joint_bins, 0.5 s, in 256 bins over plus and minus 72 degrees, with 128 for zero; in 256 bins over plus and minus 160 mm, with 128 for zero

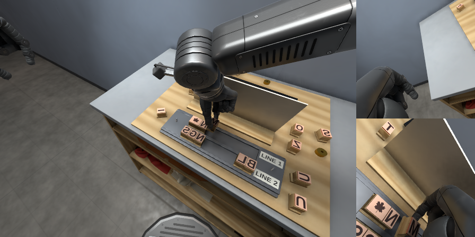R joints 138 10 -116 109 103 -86 107, 417 -52 943, -26 -16 -95, 88 -44 -16, 14, tips 15 28 124, 15 68 125, 7 45 62, -10 43 56, -22 42 51. L joints 149 83 -96 110 99 -94 19, 391 398 1106, 0 0 -100, -98 17 0, 25, tips 15 -19 124, 15 -75 125, 6 -43 74, -10 -40 66, -21 -39 59. Torso joints 194. Base. Head 7 42. Camera 147 12 1272, 63 9 -77, 12 -99 -2

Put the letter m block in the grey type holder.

126 127 127 128 126 129 130 0 127 127 128 128 127 128 128 128 128 128 128 128 128 128 128 128 128 128 128 128 128 128 67 128 128 128 128 128 128 128 128 128 128 128 128 128 128 128 128 128 128 128 128 128
